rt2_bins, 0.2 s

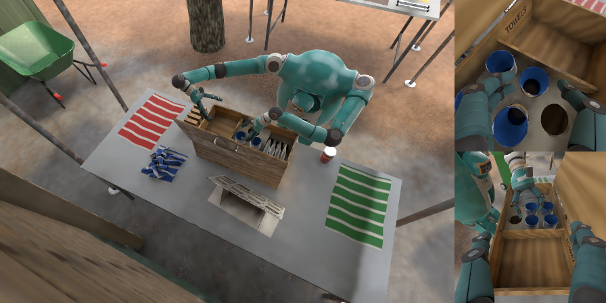R 391 -445 368, 1 85 -52, 100 0 1, 126, tips 0 -75 146, 12 74 147, -12 74 147. L 400 -260 248, 28 -59 -76, -90 -43 1, 70, tips 0 54 146, 12 -33 147, -12 -33 146. Base. Camera 1111 5 1382, -43 -23 -87, -42 91 -3

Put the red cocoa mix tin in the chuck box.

0 128 128 128 128 128 128 0 128 128 128 128 128 128 128 128 128 127 135 131 130 129 129 111 128 126 129 128 121 128 128 121 128 128 128 128
